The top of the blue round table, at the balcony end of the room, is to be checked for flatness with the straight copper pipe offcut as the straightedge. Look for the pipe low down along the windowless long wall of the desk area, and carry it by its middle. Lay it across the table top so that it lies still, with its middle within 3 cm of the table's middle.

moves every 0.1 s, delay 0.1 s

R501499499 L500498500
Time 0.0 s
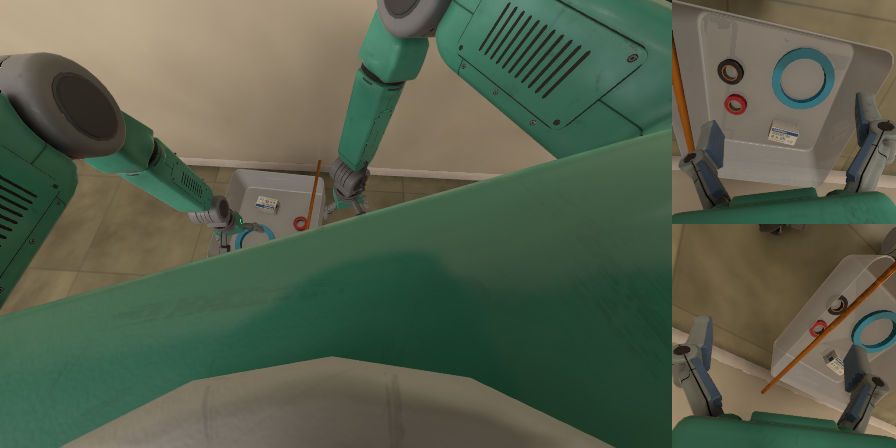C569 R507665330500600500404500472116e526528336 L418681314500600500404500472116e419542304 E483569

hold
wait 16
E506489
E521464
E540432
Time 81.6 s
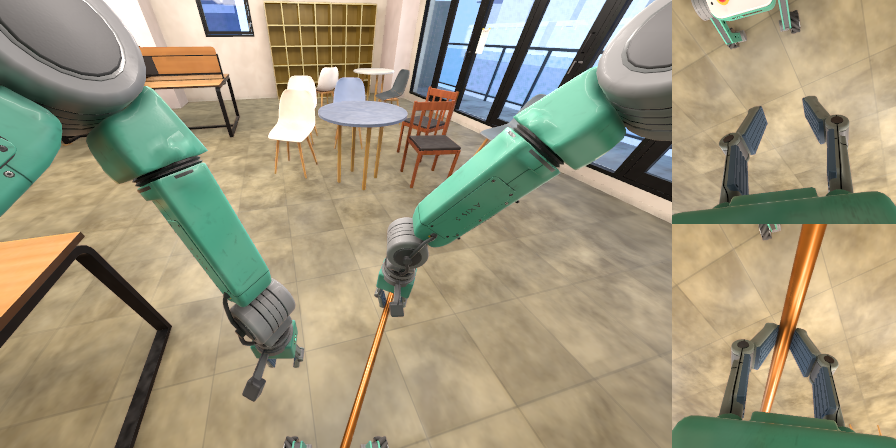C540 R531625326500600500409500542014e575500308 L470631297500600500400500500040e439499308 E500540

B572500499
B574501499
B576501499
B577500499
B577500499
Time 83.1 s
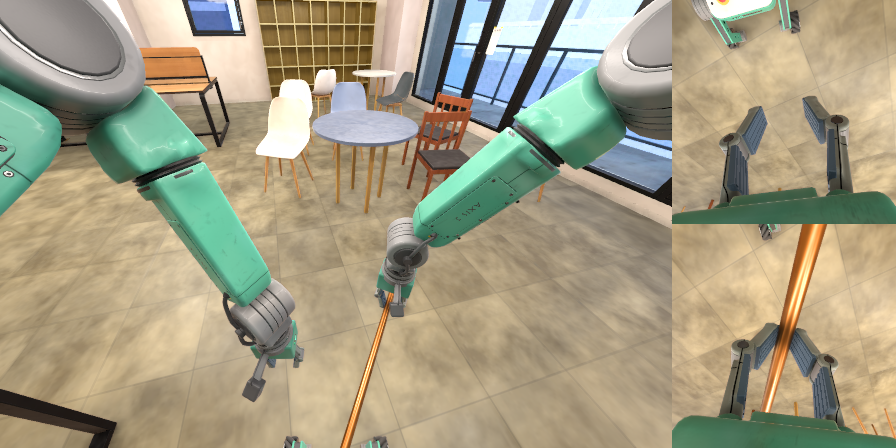C541 R531625326500600500409500542014e575499305 L470631297500600500400500500040e439499304 E500540

B551500499
B546500500
B542500500
B537500500
B531500499
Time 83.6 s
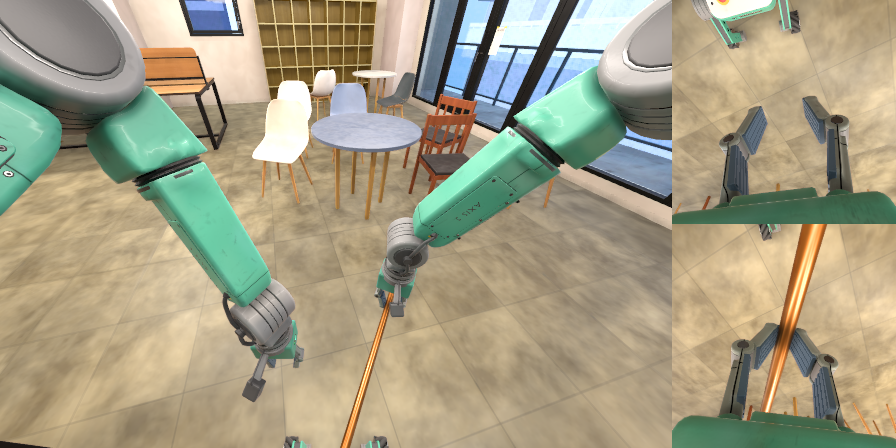C541 R531625326500600500409500542014e575499308 L470631297500600500400500500040e439499307 E500540

B525500499
B520500500
B514500500
B508500500
B503500500
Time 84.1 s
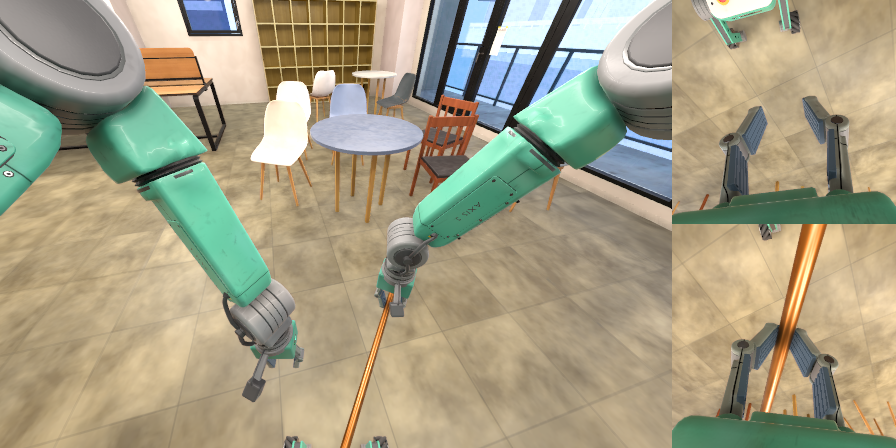C541 R531625326500600500409500542014e575499307 L470631296500600500400500500040e439499307 E500540

B504500500
B509500500
B516500500
B522500500
B527500500
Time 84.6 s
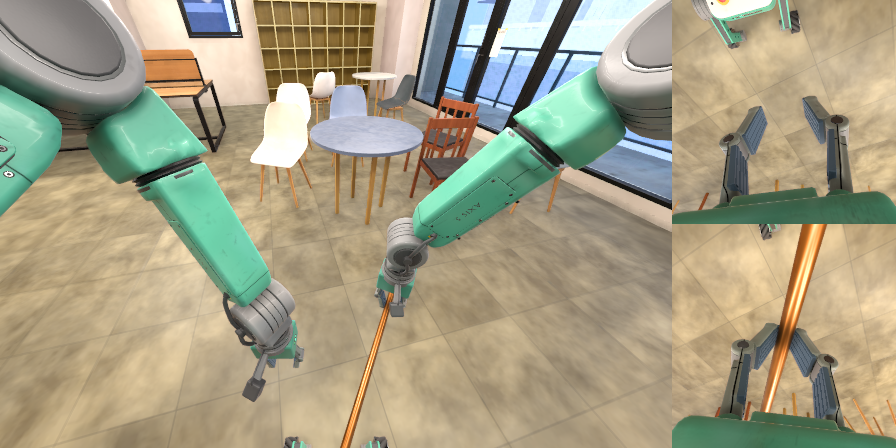C540 R531625326500600500409500542014e575500307 L470631297500600500400500500040e439499306 E500540

B533500499
B538501499
B543501500
B548500500
B553500499
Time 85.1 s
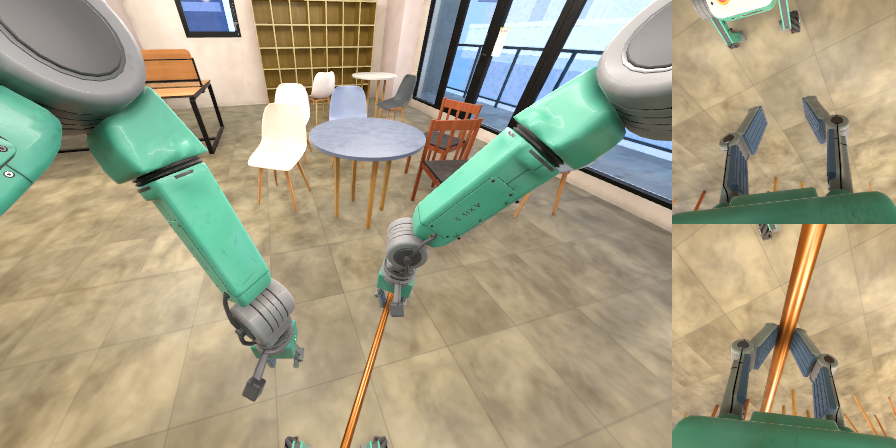C540 R531625326500600500409500542014e575500306 L470631297500600500400500500040e439499305 E500540

B557500499
B560500499
B564500500
B567500500
B570500499
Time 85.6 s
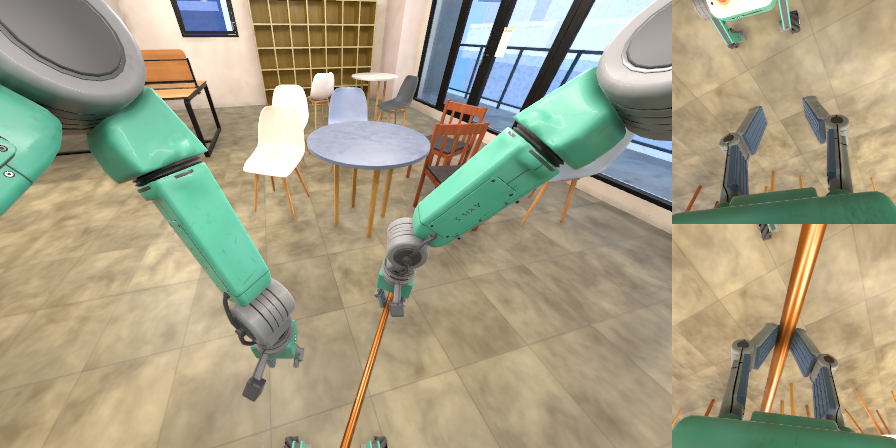C540 R531625326500600500409500542014e575500305 L470631297500600500400500500040e439499304 E500540

B572500499
B574500499
B575500499
B576500499
B577501499
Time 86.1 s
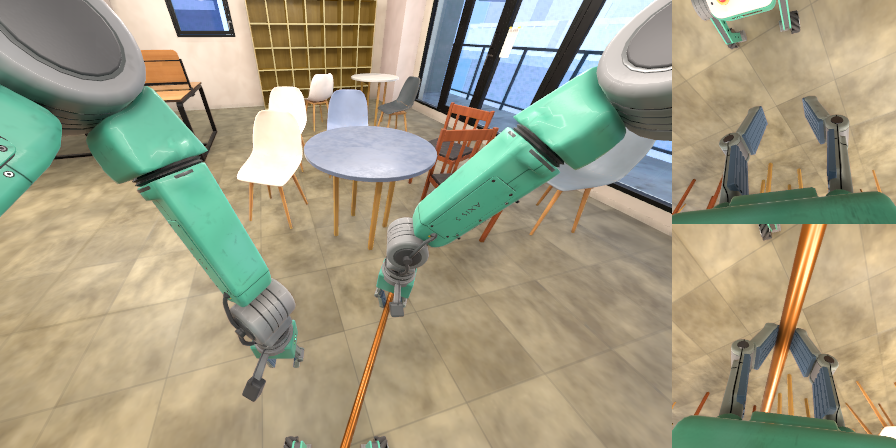C540 R531625326500600500409500542014e575499308 L470631297500600500400500500040e439499307 E500540

B577500499
B577500499
B575500500
B574501500
B573500499
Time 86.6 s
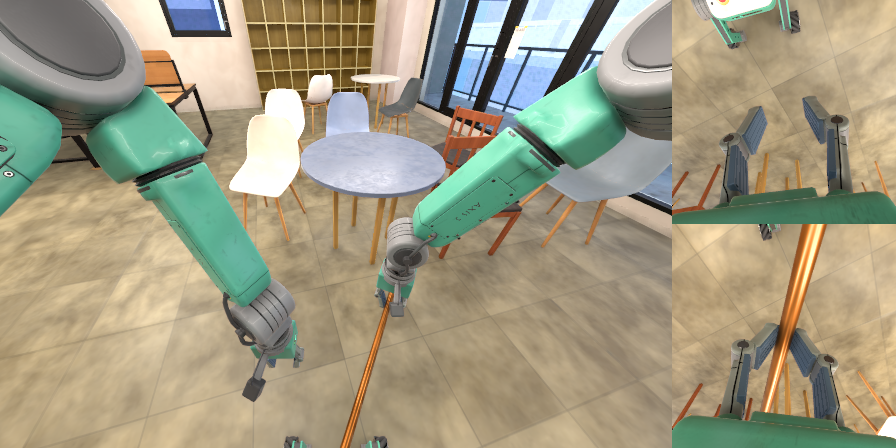C541 R531625326500600500409500542014e574499308 L470631297500600500400500500040e439499307 E500540

B571500499
B568500499
B564500499
B561500499
B558500500
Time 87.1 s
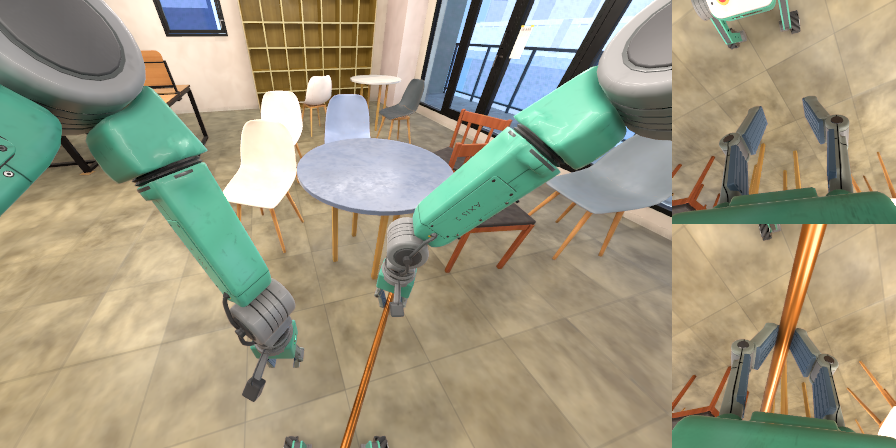C541 R531625326500600500409500542014e575499308 L470631297500600500400500500040e439499307 E500540

B553500500
B549500500
B544500499
B539500499
B534500500
